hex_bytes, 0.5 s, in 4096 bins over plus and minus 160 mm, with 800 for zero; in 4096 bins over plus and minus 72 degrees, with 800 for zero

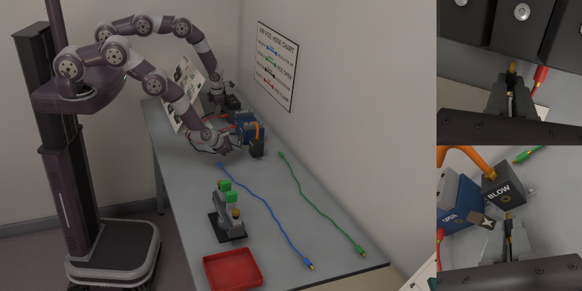R 95 848 1344, 68 58 45, 27 37 -89, 13. L 8 845 1700, 4 98 20, 35 18 -92, 14. Base. Camera 897, 1 53 85, 100 -2 0

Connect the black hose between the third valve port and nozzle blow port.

800800800800800800FFF7FA8038247FC802837FFF800800800
